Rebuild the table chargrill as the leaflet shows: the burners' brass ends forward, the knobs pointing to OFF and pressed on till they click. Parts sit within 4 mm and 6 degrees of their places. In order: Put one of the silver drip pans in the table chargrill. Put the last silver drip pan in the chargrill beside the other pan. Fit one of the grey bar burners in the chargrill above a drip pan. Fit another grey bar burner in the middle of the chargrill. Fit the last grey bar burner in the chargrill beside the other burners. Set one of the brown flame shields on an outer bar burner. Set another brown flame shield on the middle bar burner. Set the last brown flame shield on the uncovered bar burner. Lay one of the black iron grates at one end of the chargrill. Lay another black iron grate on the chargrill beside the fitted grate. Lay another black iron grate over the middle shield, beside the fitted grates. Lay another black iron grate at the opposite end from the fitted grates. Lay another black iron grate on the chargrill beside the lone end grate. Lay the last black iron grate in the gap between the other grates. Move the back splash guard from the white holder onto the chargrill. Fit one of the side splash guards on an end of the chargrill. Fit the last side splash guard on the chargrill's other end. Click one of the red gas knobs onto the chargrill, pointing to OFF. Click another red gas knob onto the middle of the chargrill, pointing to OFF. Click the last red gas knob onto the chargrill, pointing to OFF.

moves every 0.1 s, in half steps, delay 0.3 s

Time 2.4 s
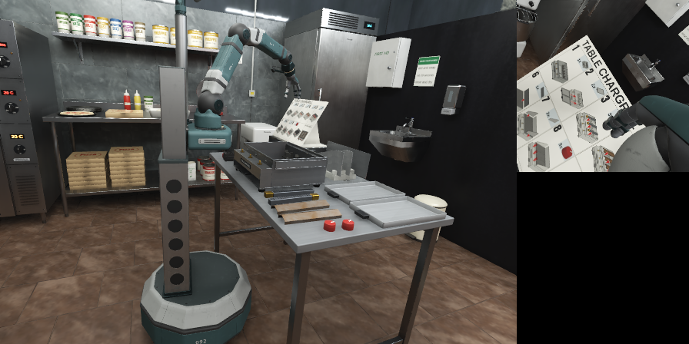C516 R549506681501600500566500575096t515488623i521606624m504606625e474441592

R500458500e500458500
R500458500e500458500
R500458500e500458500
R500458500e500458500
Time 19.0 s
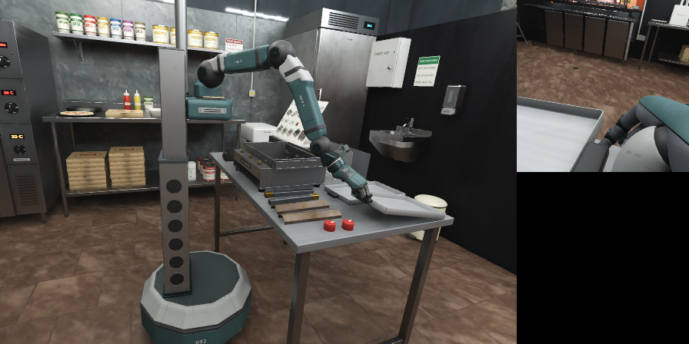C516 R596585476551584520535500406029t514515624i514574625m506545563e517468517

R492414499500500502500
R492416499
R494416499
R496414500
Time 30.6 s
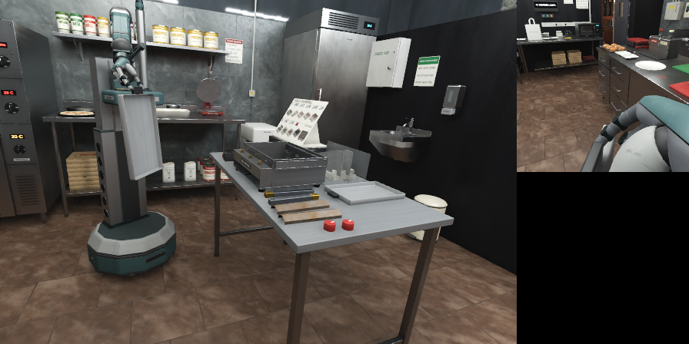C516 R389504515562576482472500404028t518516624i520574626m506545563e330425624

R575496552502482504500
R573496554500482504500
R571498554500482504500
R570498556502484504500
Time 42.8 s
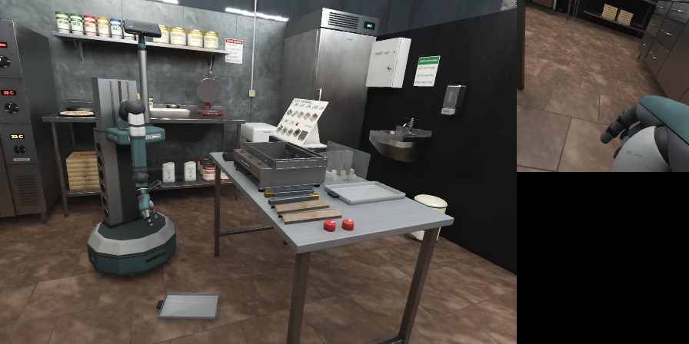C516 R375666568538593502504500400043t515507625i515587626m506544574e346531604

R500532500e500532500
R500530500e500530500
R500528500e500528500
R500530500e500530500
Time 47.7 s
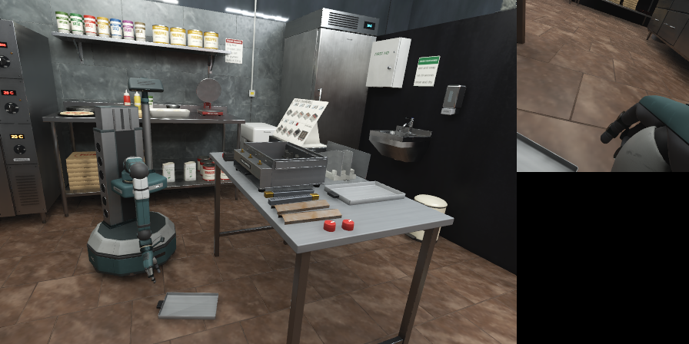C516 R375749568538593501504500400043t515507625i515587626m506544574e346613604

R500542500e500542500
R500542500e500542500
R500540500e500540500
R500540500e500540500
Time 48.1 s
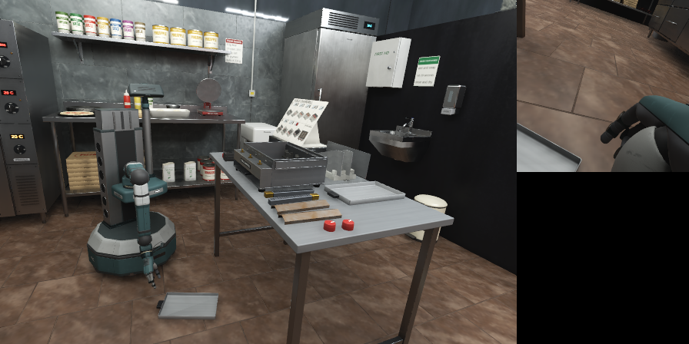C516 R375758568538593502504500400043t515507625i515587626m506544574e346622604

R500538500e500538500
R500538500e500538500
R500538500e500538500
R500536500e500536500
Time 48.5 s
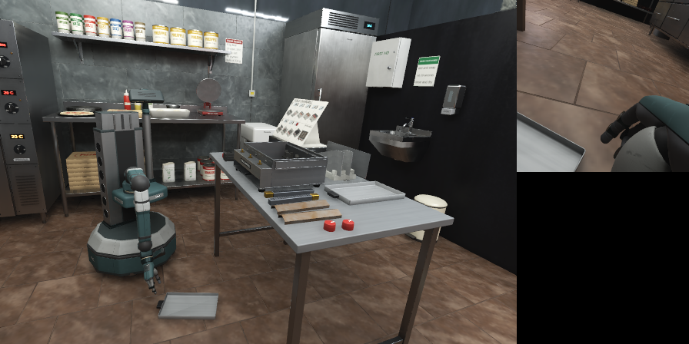C516 R375767568538593502504500400043t515507625i515587626m506544574e346631604

R500532500e500532500
R500524500e498524502
R500516500e498516502
hold
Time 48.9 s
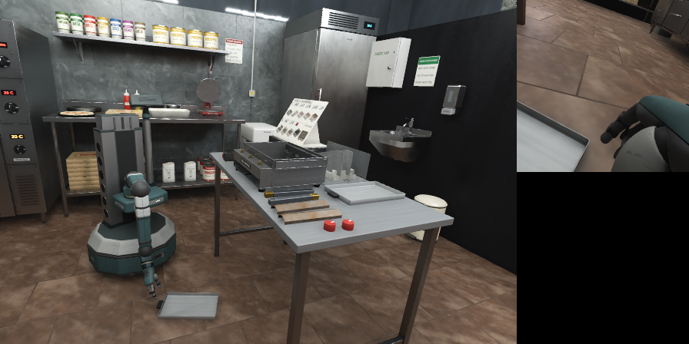C516 R375775568538593502504500400043t515507625i515587626m506544574e346639604

hold
hold
hold
hold
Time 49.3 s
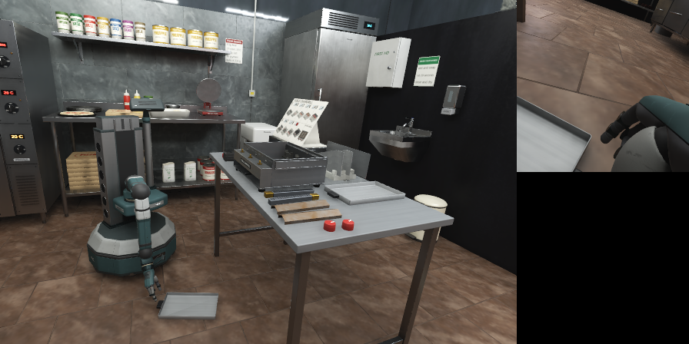C516 R375777568538593501504500400043t515507625i515587626m506544574e346642604

R502518500
R502538502500500498500
R504548502
R504548502
R502544502500500498500
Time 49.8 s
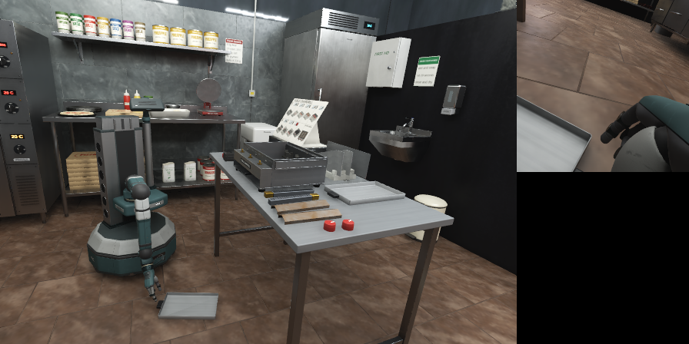C516 R375779569538593502504500400043t515507625i515587626m506544574e346644604

R502538502
R500530500
R498526500
R498516500
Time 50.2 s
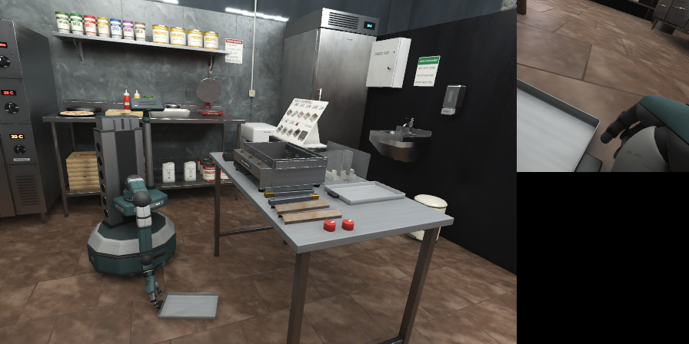C516 R376789569539592502504500400043t515507625i515587626m506544574e347654603

hold
hold
R500500500500500500500
hold
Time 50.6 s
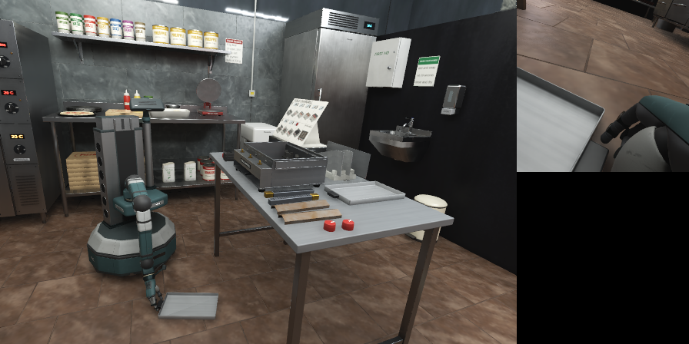C516 R376794569539592502504500400043t515507625i515587626m506544574e348660603

R500504500
R500508498
R500510498
R500510498
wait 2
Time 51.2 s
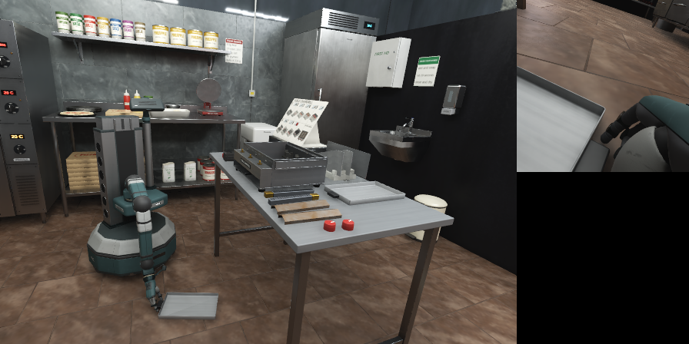C516 R376796569539592501504500400043t515507625i515587626m506544574e348660603

Rt500505500i500497500
hold
Rt500505500
Rt500504500i500497500
Ri500497500
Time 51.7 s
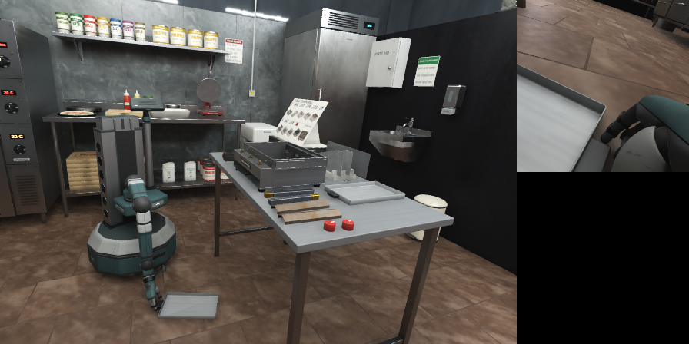C516 R376797569539592501504500400042t515507625i515586626m506544574e347662603

Rt500498500i500497500
Ri500496500
Ri500495500
Ri500494500
Ri500494500
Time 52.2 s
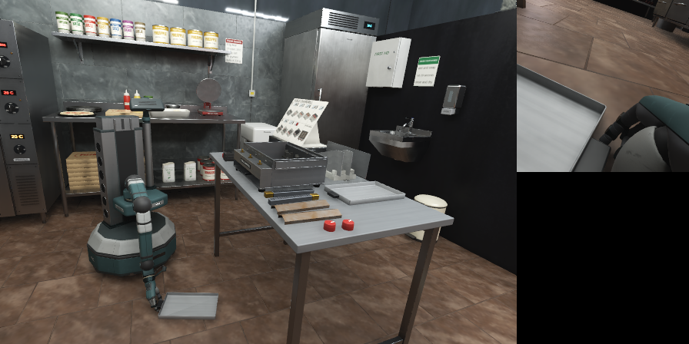C516 R376797569539592501504500400036t515512625i515581626m506544574e347662603

Ri500493500
Rt500501500i500497499
Rt501509499i501490498m500500499
Rt502522497i503480494m500500497
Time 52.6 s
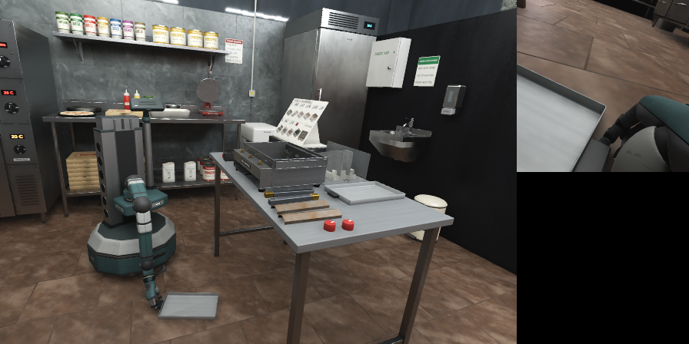C516 R376796569539592501504500400034t515510625i515575626m506544574e347662603

Rt502533493i504469489
Rt502534492i504468488m500500497
Rt503535492i505467488m500500497
Rm500500497
Rm500500497
Rm500500497
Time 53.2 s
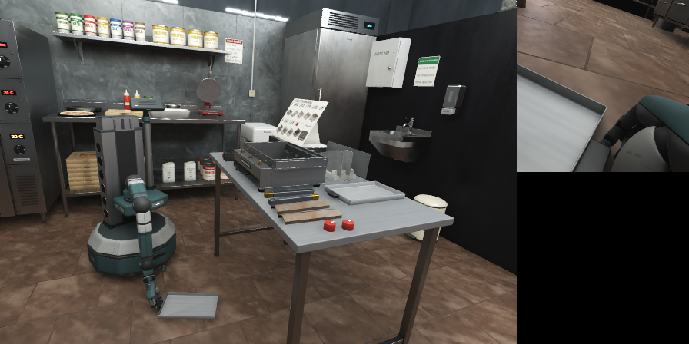C516 R376797569539592502504500400029t514513624i514571625m507544571e347662604

hold
Rt503535491m500500497
hold
R500498500
R500486500m500501498
R500474500
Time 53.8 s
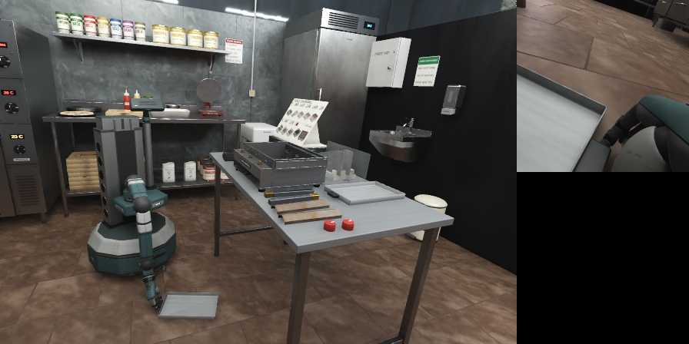C516 R376797569539592502504500400029t514513624i515571625m507544566e347662604

R500464500
R500460502500502498500
R500458502
R502458502
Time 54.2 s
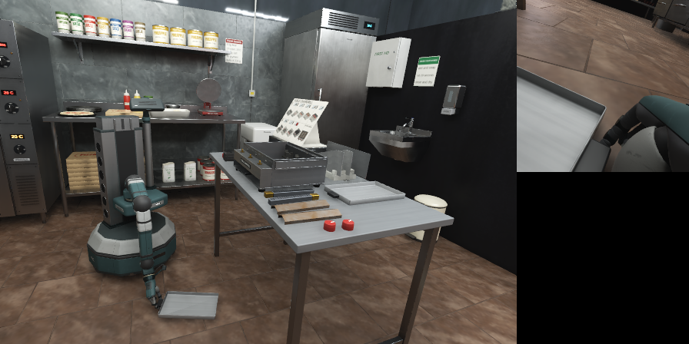C516 R376794569539592501504500400030t514513624i515572625m507545563e348659603

R502456502500500498500
R502454502
R502446502
R502436502
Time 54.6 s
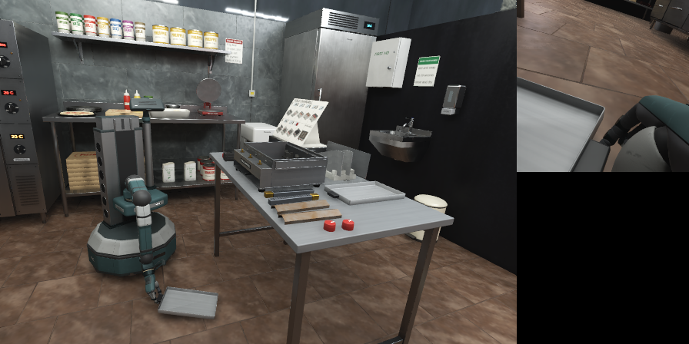C516 R376785569540592501503500400030t514513624i515572625m507545563e347651604

R502424500
R502418500
R504414500
R506414503500500498500
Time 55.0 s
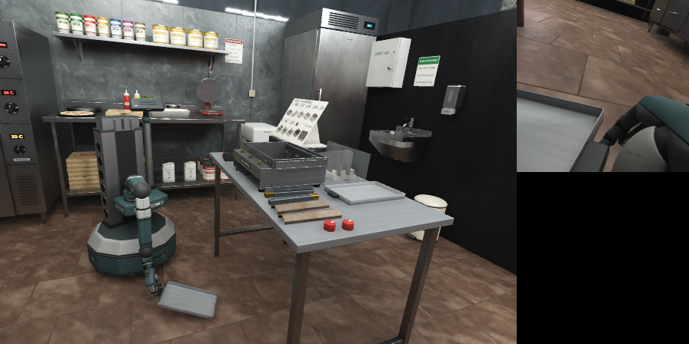C516 R376774569540592501503500400030t514513624i515572625m507545563e347639605

R508414501
R510414501500500498500
R516414502500500496500
R524418501500500496500
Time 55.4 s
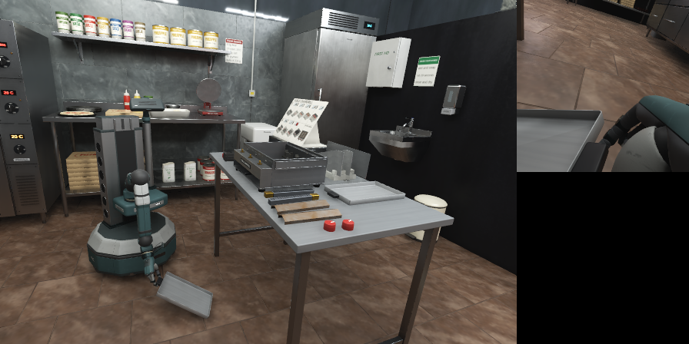C516 R376756569540591501502500400030t514513624i515572625m507545563e344622610

R534424502501500494500
R544428503501500490500
R556436502499500488500
R566448503500500486500
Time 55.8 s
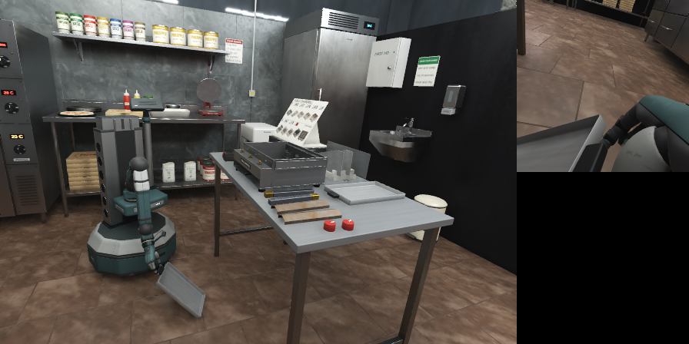C516 R379738569542591501502500400030t514513624i515572625m507545563e341607619

R574462504500500484500
R578470502500500482500
R576476504500500482500
R570476504500500484500
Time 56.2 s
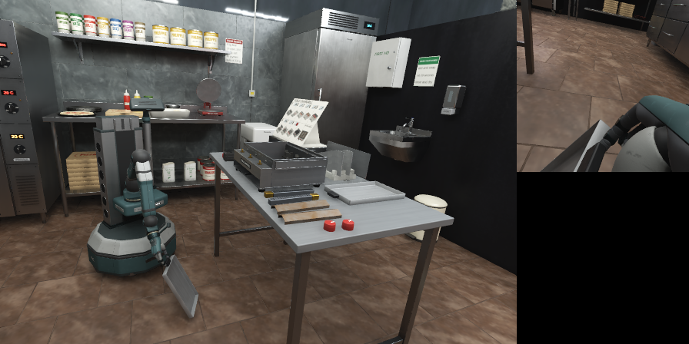C516 R391724570549587501502500400030t514513624i515572625m507545563e341600626

R548466503501500488500
R524456503501500494500
R508458501
R502470502
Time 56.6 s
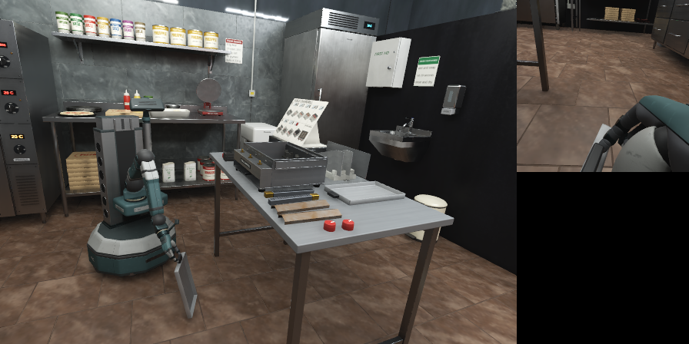C516 R407719570560580501502500400030t513514624i515572625m507545563e346600629

hold
R502492502
hold
Rt506534491
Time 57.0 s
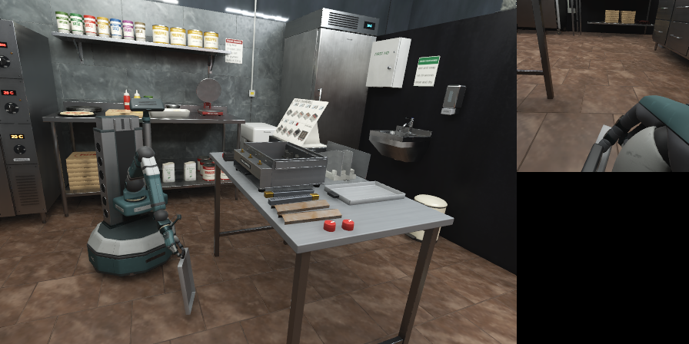C516 R409711570561579502502500400030t513514624i515572625m507545563e344596633

hold
R500498500
hold
R500492500e500492500
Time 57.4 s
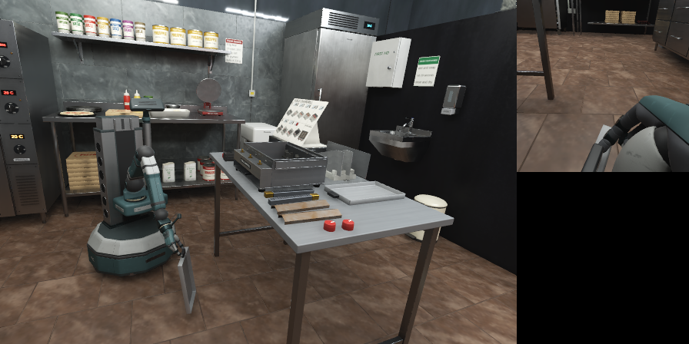C516 R410711570561579502502500400030t513514624i515572625m507545563e344596633

R500484502e500486500
R500478502e500478500
R500472502e500474500
R500466500e500468500
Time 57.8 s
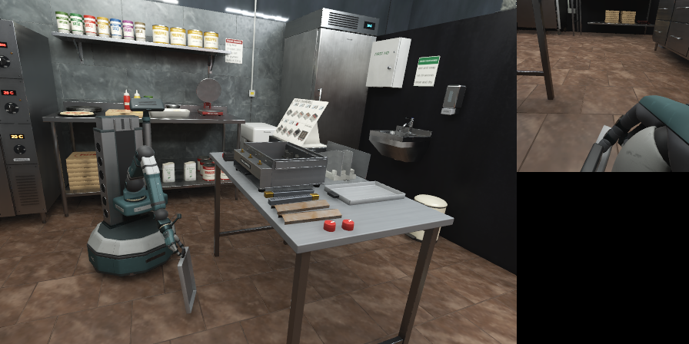C516 R410710570561579502502500400030t514514624i515572625m507545563e344596633

R502460500e500462502
R502454500e498456504
R500446502e495452506
R500448502e495452506
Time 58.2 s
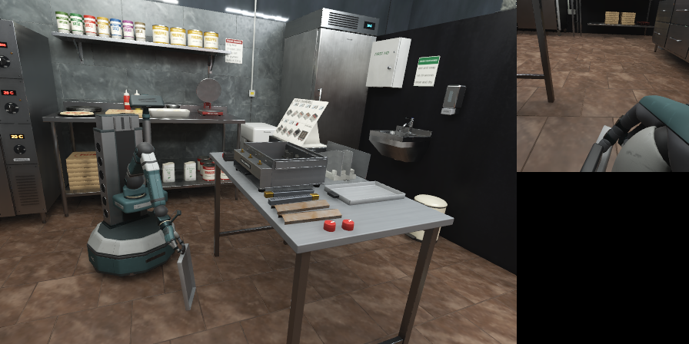C516 R410705570561579502502500400030t514514624i515572625m507545563e344590633

R500452502e498456504
R502458500e500460500
R500458500e500460500
R500458502e500460500
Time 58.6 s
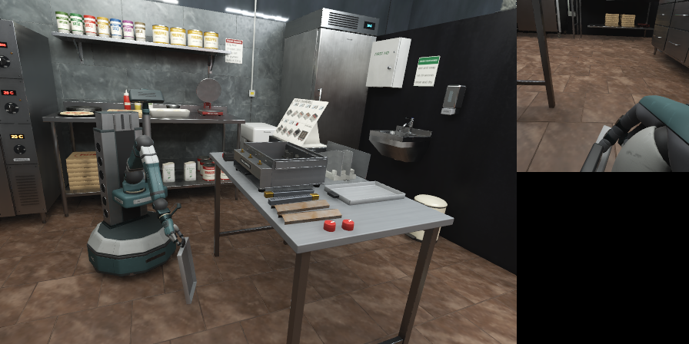C516 R410694570561579502502500400030t514514624i515572625m507545563e343580634

R500456502e500458502
R502458500e500460500
R502458500e500460500
R500458502e500458500
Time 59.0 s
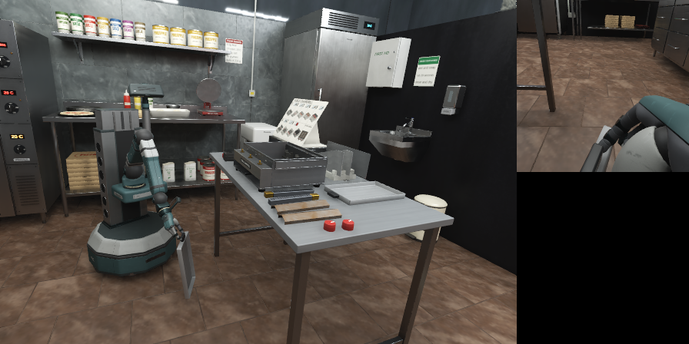C516 R410686570561579502502500400030t514514624i515572625m507545563e343572634

R500456502e500456502
R500456502e500458500
R500454500e500456502
R500456500e500458500
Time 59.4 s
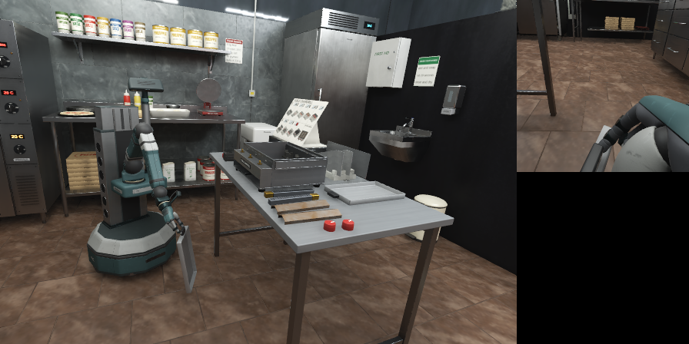C516 R410677570561579502502500400030t514514624i515572625m507545563e343563634

R500456502e500458500
R502454502e500456502
R502454502e500456502
R500454500e498456502
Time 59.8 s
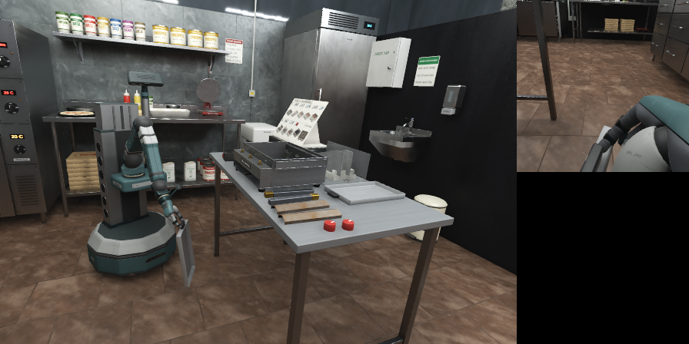C516 R410668570561579502502500400030t514514624i515572625m507545563e343554634

R500454500e500458502
R500456502e500458502
R500458502e500460500
R500458502e500460500
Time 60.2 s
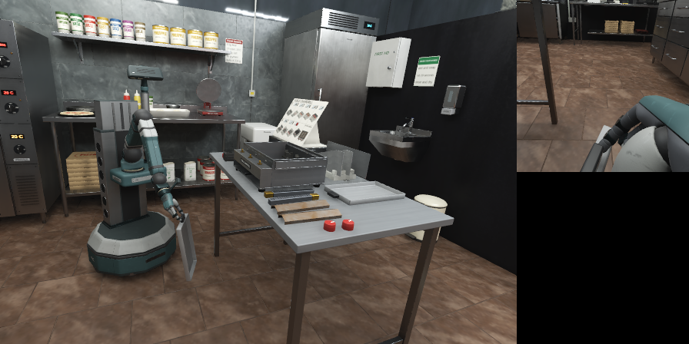C516 R410658570561579502502500400030t514514624i515572625m507545563e343544634

R502458500e500460500
R502456500e500458502
R500456502e500458500
R500456502e500456500
